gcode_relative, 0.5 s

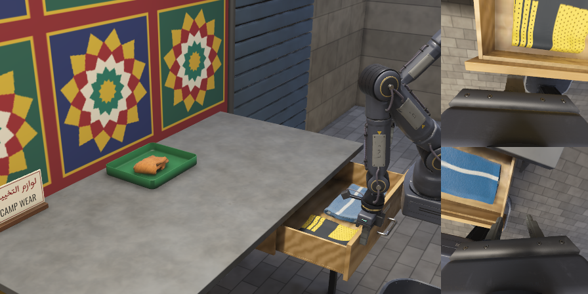R 329 -227 873, 0 0 -100, 35 -94 0, 50. L 204 371 744, 9 0 -100, 2 -100 0, 0. Base. Camera -244 1899 1714, 51 -77 -39, -83 -55 1

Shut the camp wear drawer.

T1 G91 G1 X0.4 Y-0.2 Z-0.2
T2 G91 G1 X107.5 Y-0.1 Z-2.2 A0.3 B-12.6 C-0.1 S0.0
M100 (base) 0.0 -0.1 0.0
